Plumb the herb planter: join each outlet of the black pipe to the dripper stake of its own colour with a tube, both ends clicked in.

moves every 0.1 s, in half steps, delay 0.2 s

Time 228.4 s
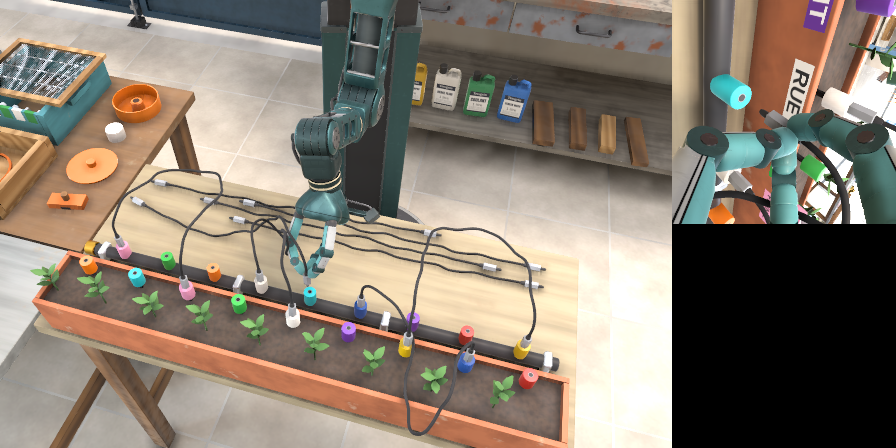C552 R490719397479567429453429447000t500502643i510506651m490506651e514694485

hold
hold
hold
hold
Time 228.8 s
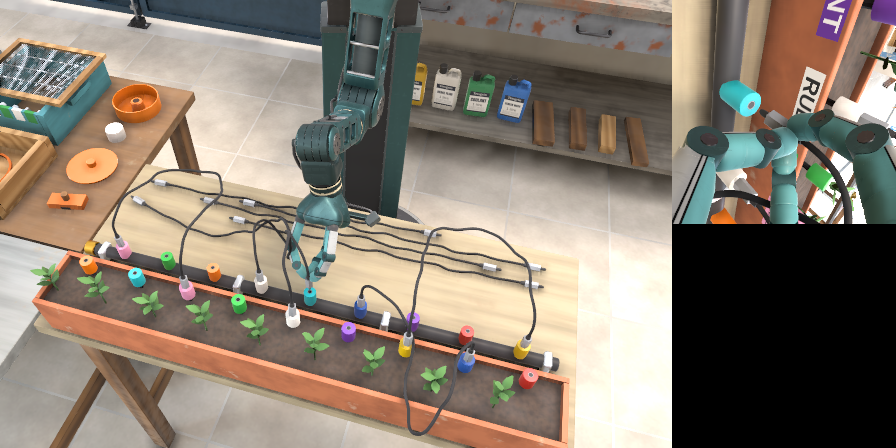C552 R491720397480568430454430445000t500502643i510506651m490506651e514694485

R500508503498500501500
R501514504497500502500
R501516504
R500514500
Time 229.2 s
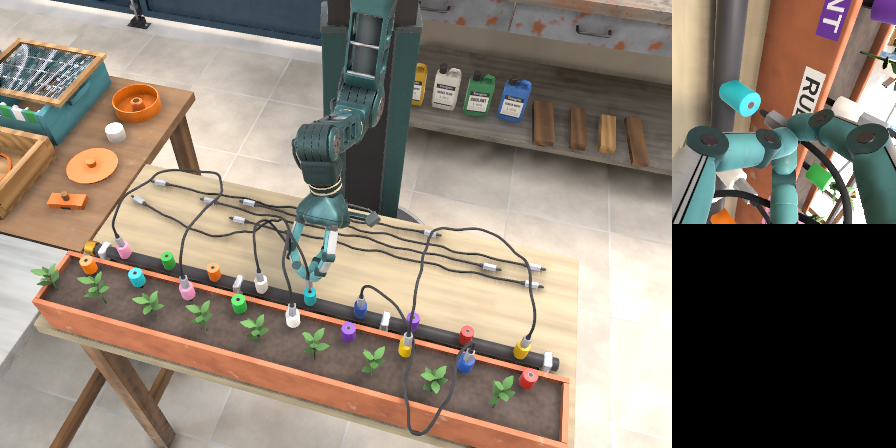C552 R490721397480568430454430446000t500502643i510506651m490506651e514694485

R500514500
R500512500
R501512502
R501516504
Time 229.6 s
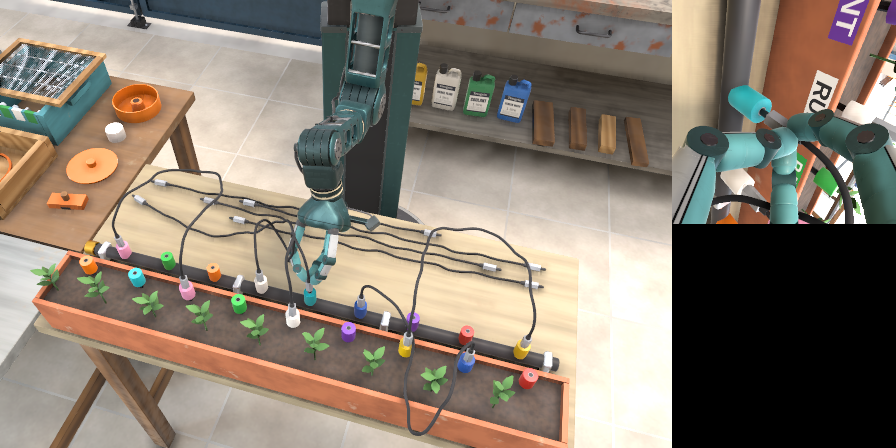C552 R491724397479567429454429446000t500502643i510506651m490506651e515694487

R501520504
R501524504
R501526504
R501528504
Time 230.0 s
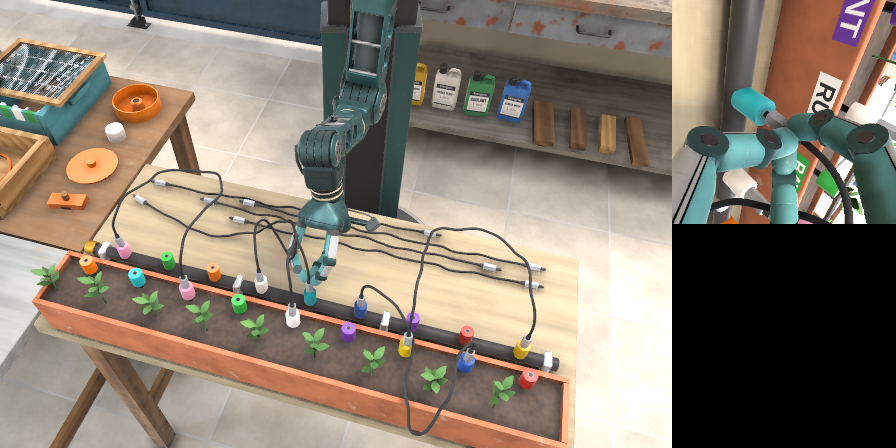C552 R491725397479566428455428447000t500502643i510506651m490506651e516695488

R501528504
hold
hold
R502524503
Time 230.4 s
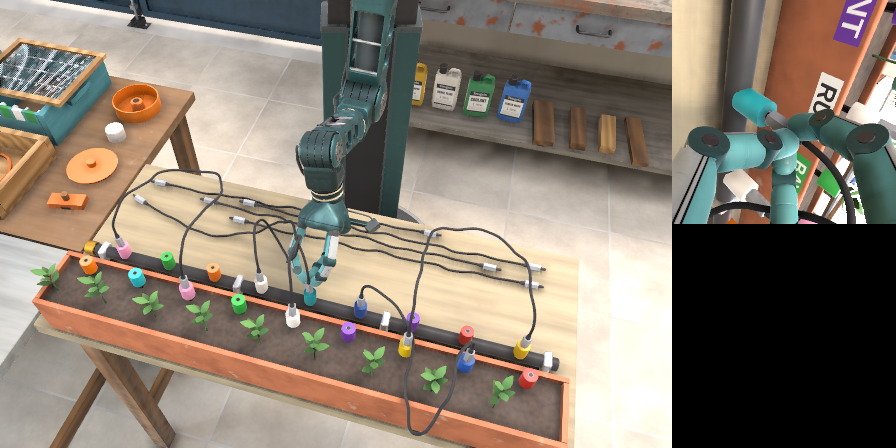C552 R491726397479565427455427449001t500503643i510506651m490506651e516695489

R503522500
R503524500
R502528503
R504532505
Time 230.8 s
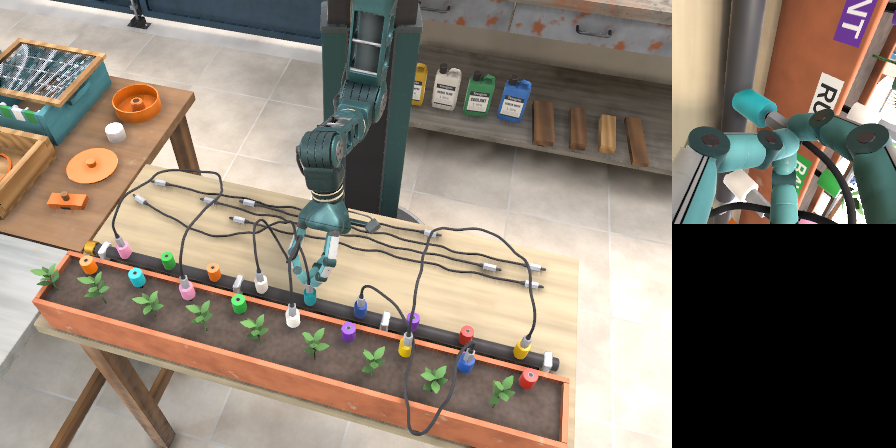C552 R491726397478565427455427448001t500503643i510506651m490506651e516695489

R504534505
hold
R502526503
hold
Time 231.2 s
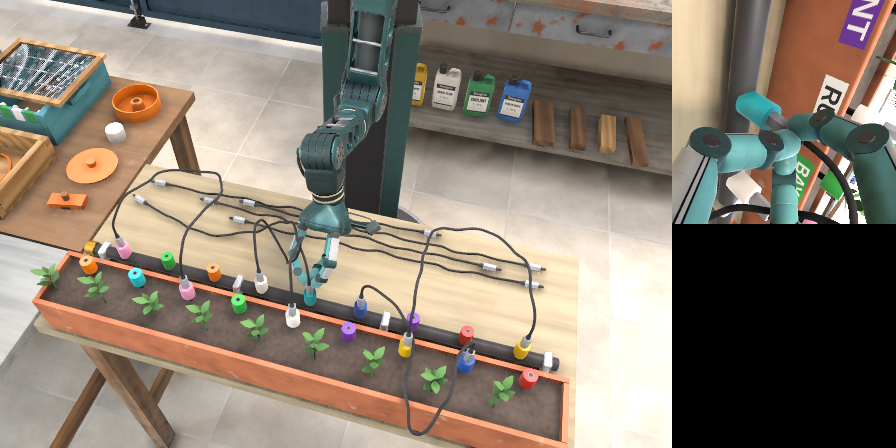C552 R491727397478565427455427449002t500504642i510506651m490506651e516695490

hold
hold
R501512502503500498500t500517485i459476454m542476453
R501500502502500499500t500504497i472484477m528484477
R500496503t500481508i499499497m501499497
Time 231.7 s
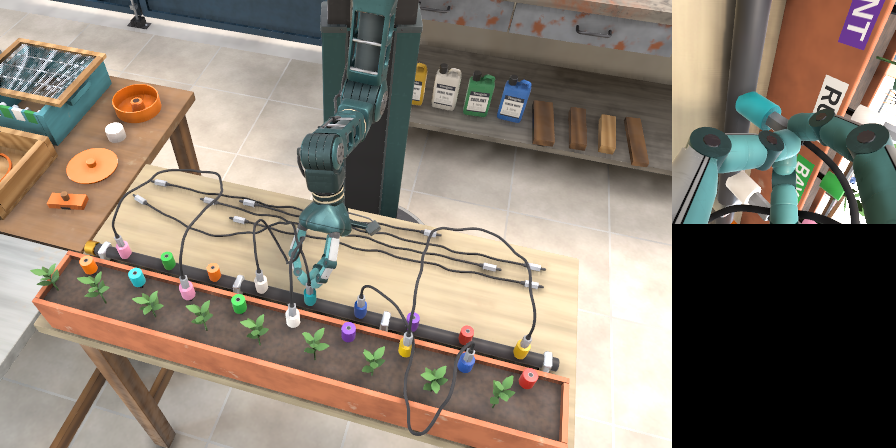C552 R491727397478565427455427449002t500504642i510506651m490506651e516695490

R503494510500500500500t500474510i509505501m491505501
R511486539i511506502m489506502
R518474569m489506503
R520446579496502501500i504502501m496502501
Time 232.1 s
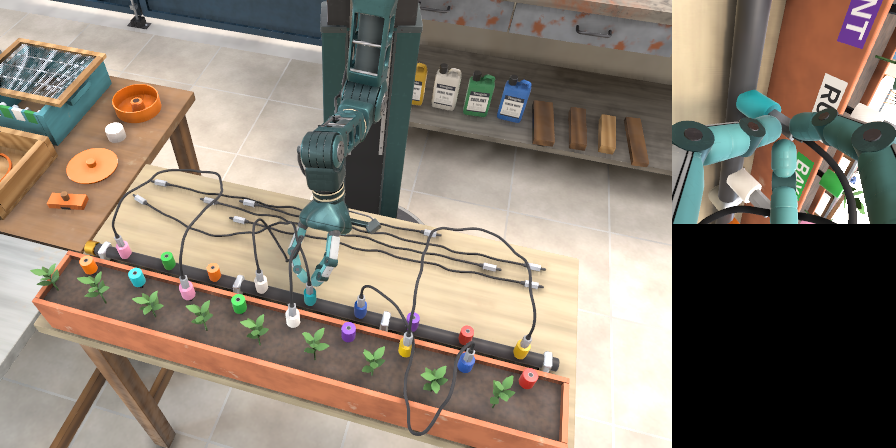C552 R491726399478565427455427449016t500484651i514508651m486508651e516695491

R514426581492502506500
R485434592493500525500
R451456602499498543500
R423488598513494555500
